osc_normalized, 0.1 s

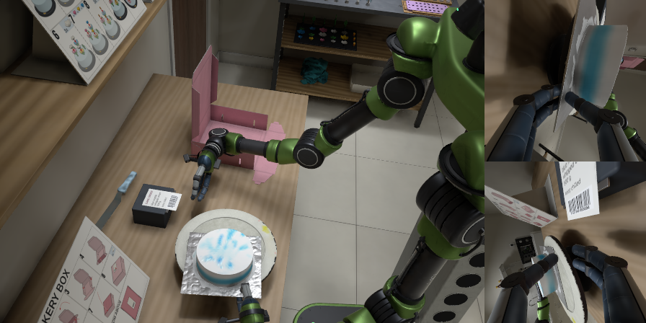R 631 -212 116, 24 85 -47, -13 -45 -88, 21, tips 0 -19 145, 12 19 147, -12 18 147. L 471 135 104, 16 -87 -47, 9 -46 88, 0, tips 0 7 144, 12 -7 146, -12 -7 147. Base. Camera 523 825 1221, -2 -74 -68, -100 -2 5

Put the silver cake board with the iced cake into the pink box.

[0.000, 0.000, 0.000, 0.000, 0.000, 0.000, 0.67, 0.000, 0.000, 0.000, 0.000, 0.000, 0.000, 0.000, 0.000, 0.000, -0.001, 0.000, 0.029, 0.000, 0.000, 0.000, 1.00, 0.000, 0.000, 0.000, 0.000, 0.000, 0.000, 0.000, 0.000, 0.000, 0.000, 0.000, 0.000]
